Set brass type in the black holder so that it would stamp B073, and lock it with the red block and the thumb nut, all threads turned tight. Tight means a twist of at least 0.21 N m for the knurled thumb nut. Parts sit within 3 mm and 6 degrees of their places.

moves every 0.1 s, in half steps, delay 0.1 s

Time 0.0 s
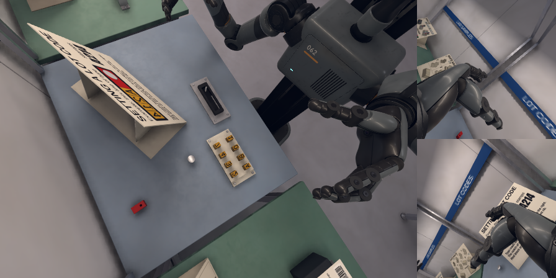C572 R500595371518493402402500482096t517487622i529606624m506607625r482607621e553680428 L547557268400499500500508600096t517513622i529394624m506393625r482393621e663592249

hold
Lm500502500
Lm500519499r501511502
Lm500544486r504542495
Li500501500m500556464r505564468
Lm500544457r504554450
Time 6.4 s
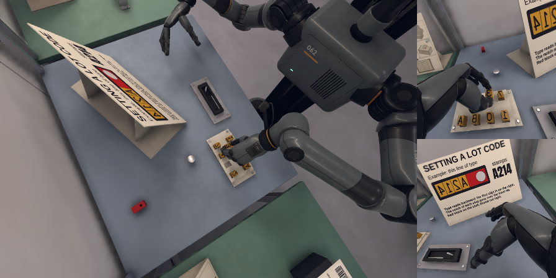C572 R492647382531568434405515471096t517487622i529606623m506607625r482607621e561671448 L535656297477593530571495571006t516469623i525437624m506456567r487460559e636616246

L482494602
L482494602
L482496602500502500500t504486496m500499498r500499499
L481496600
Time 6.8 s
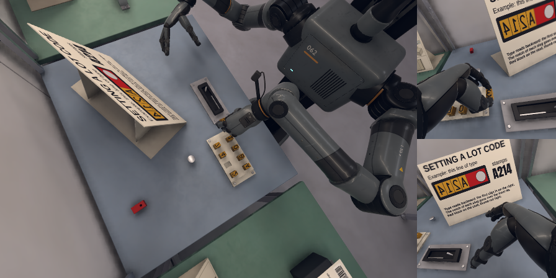C572 R492647382531568434405515471096t517487622i529606623m506607625r482607621e560671448 L531655316477593530571495571006t516469623i525437624m506456565r487459558e622616251

L483500596
L489514570
L496532540
L499538515
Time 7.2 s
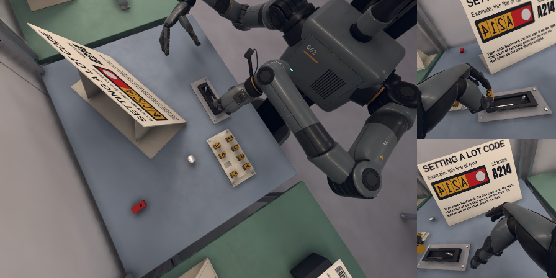C572 R492647382531568434405515471096t517487622i529606623m506607625r482607621e561671448 L528658334477593530571495570006t516469623i525437624m506455563r487458557e605616262

L501532503
L501518498
hold
L500500500
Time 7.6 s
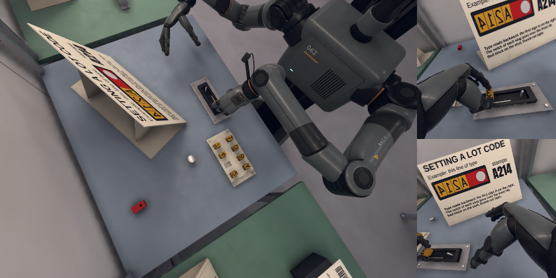C572 R492647382531568434405515471096t517487622i529606623m506607625r482607621e560671448 L528663334477593530571495570006t516469623i525437624m506455563r487458557e605618262

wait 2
L503500499
L503502499500498500500
hold
L502502496502498501500
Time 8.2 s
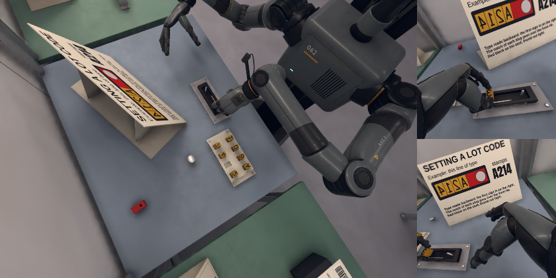C572 R492647382531568434405515471096t517487622i529606623m506607625r482607621e561671448 L528663334477593530570495571006t516469623i525437624m506455563r487458557e605618262

L504504497502496501500
L504504497
L504506497500496500500
L504506497
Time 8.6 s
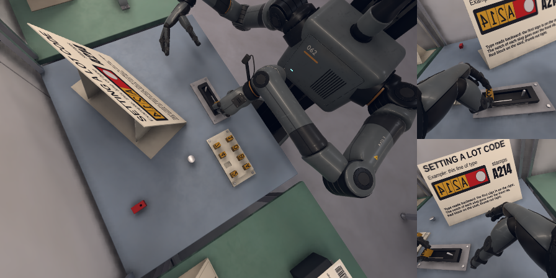C572 R492647382531568434405515471096t517487622i529606623m506607625r482607621e561671448 L529664333476592530569495573006t516469623i525437624m506455563r487458557e606618262

L503508499
L501510498t505487496i499514495r500499499
L501510498
L501508498
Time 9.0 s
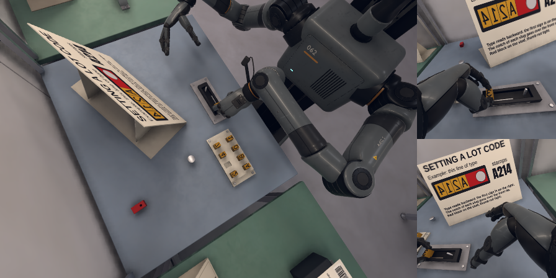C572 R492647382531568434405515471096t517487622i529606623m506607625r482607621e561671448 L529666333476592530568494573007t517469623i525437624m506455563r486457556e606619262

L501508498
L501508498
hold
hold
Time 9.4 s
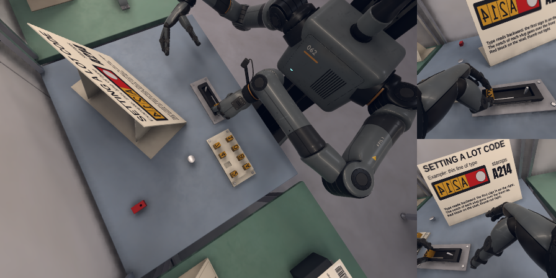C572 R492647382531568434405515471096t517487622i529606623m506607625r482607621e561671448 L529667333476592530568494573007t518469623i525437624m506455563r486457556e606620261

L500502500t502489498i499510497
Lt501496499i500504499
Lt500501500i500499500
Lt500501500i500499500
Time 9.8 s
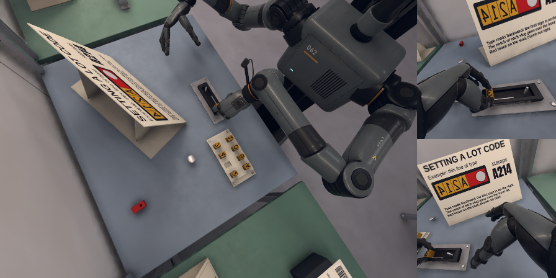C572 R492647382531568434405515471096t517487622i529606623m506607625r482607621e561671448 L529668333476592530568494573009t517471623i525436625m506455563r486457556e606620261

Lt500502500i500498500
L500498500t500502500i500498500
L500484500t500503500i500496500
L500468496
L499456473t500503500m500501505r500502504
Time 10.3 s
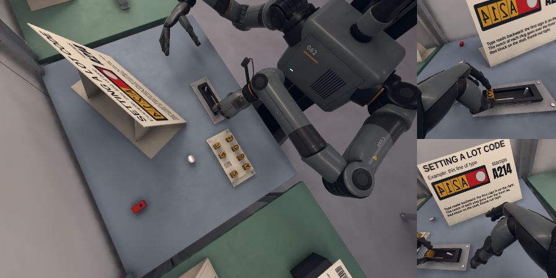C572 R492647382531568434405515471096t517487622i529606623m506607625r482607621e561671448 L529664333476592530568495573014t517474623i525432624m506455563r486457556e606618261

L501452447t500503500i500498500m500502507r500503506
L500466420500502500500m500501508r500502508
L499486404m500500506e568504455
L498496397500502500500m500499505r500500505
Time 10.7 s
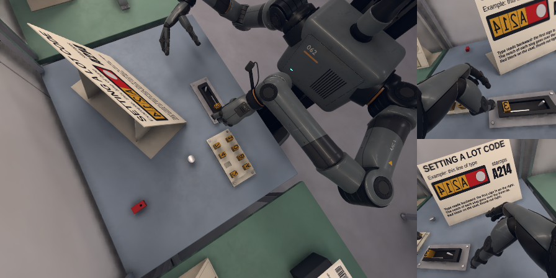C572 R492647382531568434405515471096t517487622i529606623m506607625r482607621e560671448 L529658317476592530569495572016t517477623i526431625m506456572r487460564e617616254

L500498398500502500500m500500503
L500506402
L500520416498502499500
L499530446
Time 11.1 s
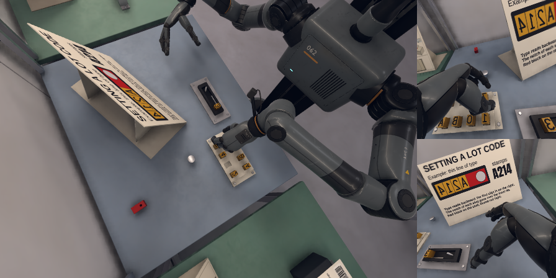C572 R492647382531568434405515471096t517487622i529606623m506607625r482607621e560671448 L529658299476592530570495572017t517477623i526431625m506456575r487460566e628617249

L499532479
L500522496
hold
hold
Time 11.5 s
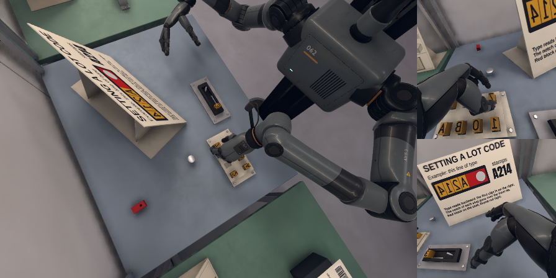C572 R492647382531568434405515471096t517487622i529606623m506607625r482607621e560671448 L529664294477593530570495571017t517477623i526431625m506456575r487460566e632619247

hold
L499508502
L499518502501502503500
L499522502
L500520500
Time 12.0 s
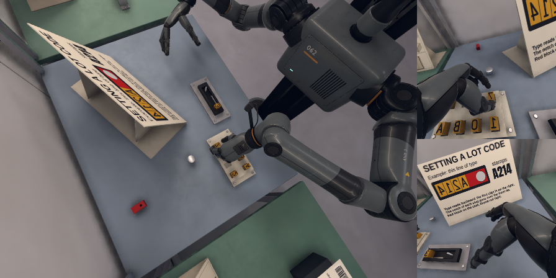C572 R492647382531568434405515471096t517487622i529606623m506607625r482607621e560671448 L529665295476592530571495571017t517477623i526431625m506456575r487460566e632620247

L500512500
hold
hold
hold
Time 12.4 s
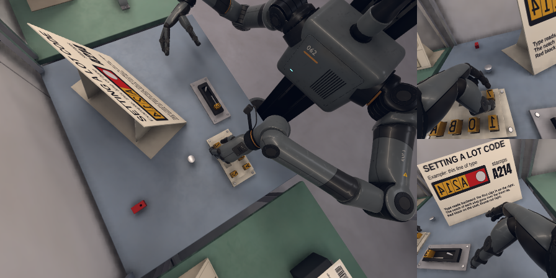C572 R492647382531568434405515471096t517487622i529606623m506607625r482607621e560671448 L529668295476592530571495571017t517477623i526431625m506456575r487460566e633621247

L500500500t500495500i500504500
L500502500t499490500i499510500
Lt499489500i499510500
L500502500t500498500i500504500
Lt501497499i500503499m500500499r500500499
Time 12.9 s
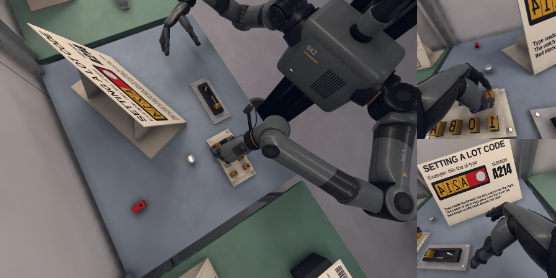C572 R492647382531568434405515471096t517487622i529606623m506607625r482607621e560671448 L529668295476592530571495571008t516471624i525437625m506456575r487460566e633621247

Lt502491497i500508496m500500497r500500497
L500492500t502486496i499513495
L502476501i499512495m500500497r500500497
L500448509t502485496i499514496m500500497r500500497
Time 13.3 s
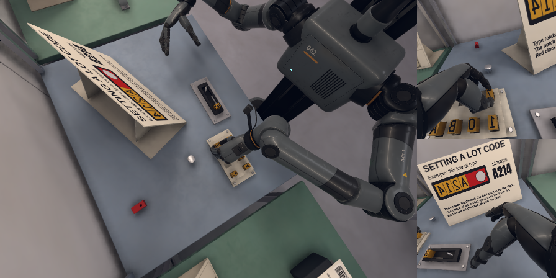C572 R492647382531568434405515471096t517487622i529606623m506607625r482607621e560671448 L529668295476592530571495571006t516470623i525437624m506456572r487460564e633620247

L499430521m500500497
L497446558m500500497r500500497
L495472595i499514495m500500497r500500497
L492488614
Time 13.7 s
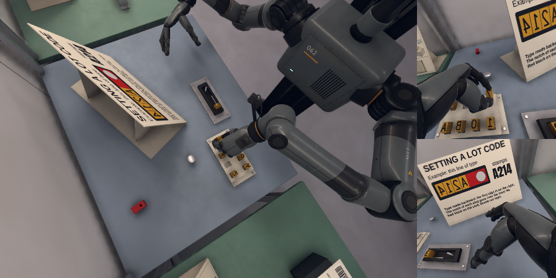C572 R492647382531568434405515471096t517487622i529606623m506607625r482607621e560671448 L528656303476592530571495571006t515469623i525437625m506456568r487460561e625616250

L491492616t504486496m500500497r500499497
L494494615
L495496608
L497510585m500499498r500499499
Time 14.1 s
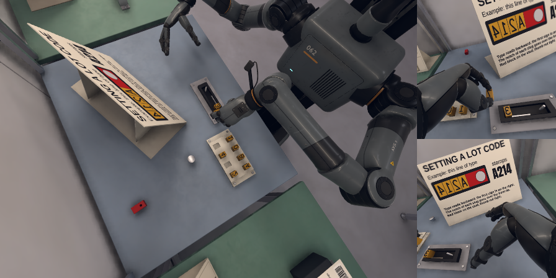C572 R492647382531568434405515471096t517487622i529606623m506607625r482607621e560671448 L527655327476592530571496571006t515469623i525438625m506456565r487459557e607614260

L499528557
L501538527
L502536505e496522503
Re503500499 L501522498e503518499
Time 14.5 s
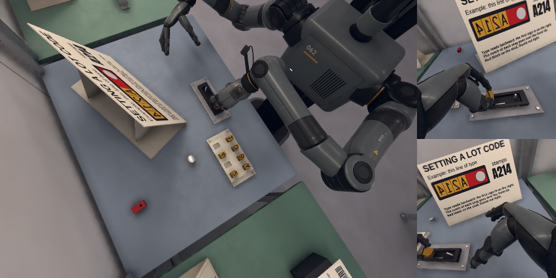C572 R492647382531568434405515471096t517487622i529606623m506607625r482607621e560671448 L526661338476592530571496571006t515469623i525438625m506455564r487458557e602616265

hold
hold
hold
hold
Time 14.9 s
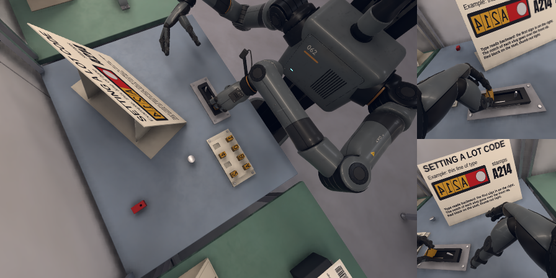C572 R492647382531568434405515471096t517487622i529606623m506607625r482607621e561671448 L526663338476592530571496571006t515469623i525438625m506455564r487458557e602617265

L501500498t505486496r500499500
L501500498501498498500
L501500498503498499500
L501500498503498499500
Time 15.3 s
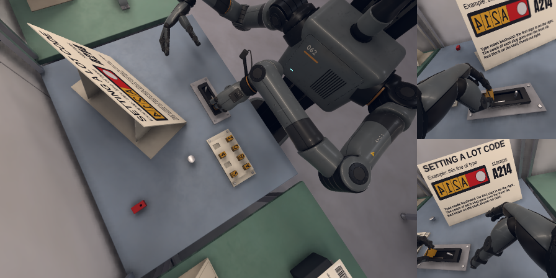C572 R492647382531568434405515471096t517487622i529606623m506607625r482607621e561671448 L526663338476592530570495571006t516469623i525438625m506455564r486457557e602618264

L501502498503498499500
L503502499
L503502499501498498500
L501502498501496498500
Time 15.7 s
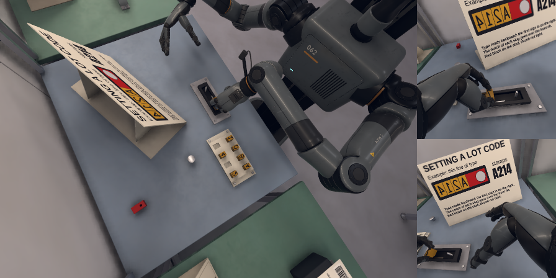C572 R492647382531568434405515471096t517487622i529606623m506607625r482607621e561671448 L527663337476592532569493572006t517469623i525438625m506455564r486457557e603618264

L501502498503496499500
L501502498503498499500
L502502496503498499500
L502504496
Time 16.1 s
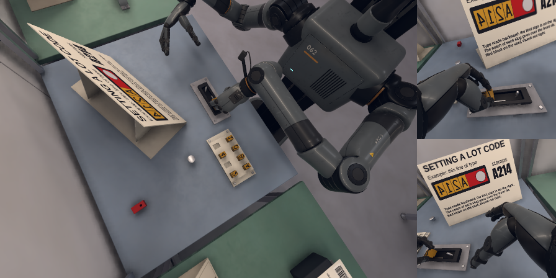C572 R492647382531568434405515471096t517487622i529606623m506607625r482607621e561671448 L527664337477592533568491573006t517470623i525438625m506455564r486457557e603619264

L503508499
L503510499
L501510498
L502508496
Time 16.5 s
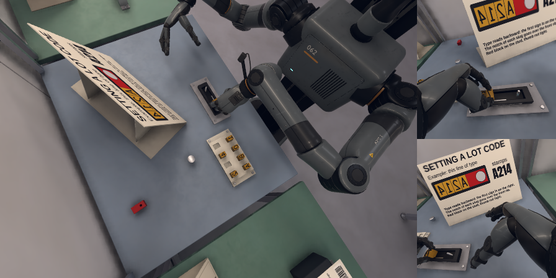C572 R492647382531568434405515471096t517487622i529606623m506607625r482607621e561671448 L527666337477592533567491574006t517469623i525438625m506455564r486457557e603620264

L501508498
L503508499
hold
hold
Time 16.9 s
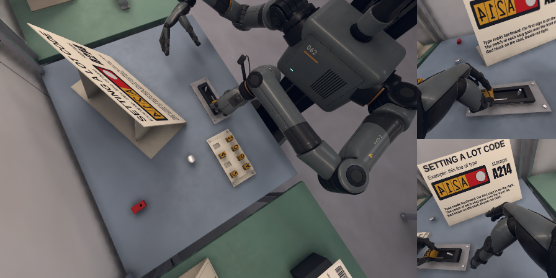C572 R492647382531568434405515471096t517487622i529606623m506607625r482607621e561671448 L527667336477591533567491573006t517470623i525438625m506455564r486457557e604620264

hold
L500502500t502493498i500507498
L500504500t499500500i500501500
Lt500501500i500499500
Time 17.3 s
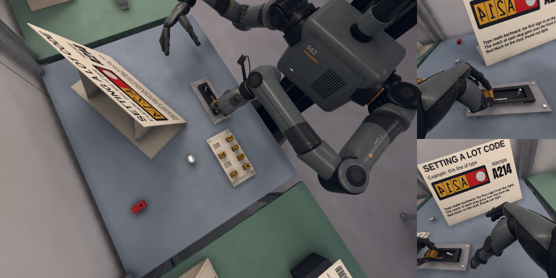C572 R492647382531568434405515471096t517487622i529606623m506607625r482607621e561671448 L527667336477592533567491573008t517470623i525437625m506455564r486457557e604620264

Lt500501500i500498500
Lt500502500i500498500
L500498500t500502500i500497500
L500484500t501506500i501493500m500501504r500501504
L502470496t501505500i501493500m500501507r500501505
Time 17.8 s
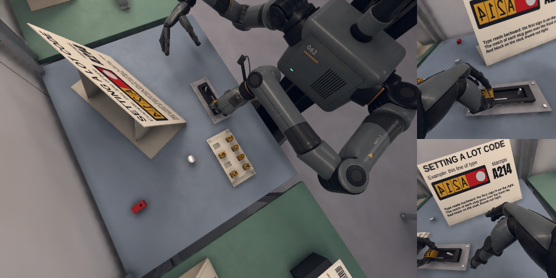C572 R492647382531568434405515471096t517487622i529606623m506607625r482607621e561671448 L527667336477592533567491573012t516473624i525434625m506455564r486457557e604620264

L511458477i500497500m500502508r500501505
L520454454t500501500m500500506r500501505
L529468430497502501500m500500505r500501505
L536486415m500499503r500501504e577498446
